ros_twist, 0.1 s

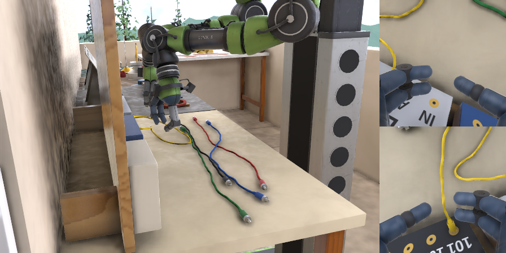R 369 -250 99, 11 16 -98, 22 96 18, 27, tips 0 -23 129, 12 21 131, -12 21 130. L 374 -4 98, 12 -25 -96, -24 93 -27, 26, tips 0 22 130, 12 -21 131, -12 -21 131. Base. Camera 550 942 395, -25 -92 -30, -96 27 -3

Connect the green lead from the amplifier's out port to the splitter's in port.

right_twist: {linear: {x: -0.089, y: 0.001, z: -0.013}, angular: {x: -0.12, y: 0.14, z: -0.65}}
right_gripper: {position: 0.029}
right_thumb: {thumb_x: 0.000, thumb_y: 0.000, thumb_z: 0.000}
right_index: {index_x: 0.000, index_y: 0.000, index_z: 0.000}
right_middle: {middle_x: 0.000, middle_y: 0.000, middle_z: 0.000}
left_twist: {linear: {x: -0.067, y: 0.232, z: -0.013}, angular: {x: 0.09, y: 0.01, z: 0.63}}
left_gripper: {position: 0.030}
left_thumb: {thumb_x: 0.000, thumb_y: 0.000, thumb_z: 0.000}
left_index: {index_x: 0.000, index_y: 0.000, index_z: 0.000}
left_middle: {middle_x: 0.000, middle_y: 0.000, middle_z: 0.000}
cmd_vel: {linear: {x: 0.000, y: 0.000}, angular: {z: 0.00}}
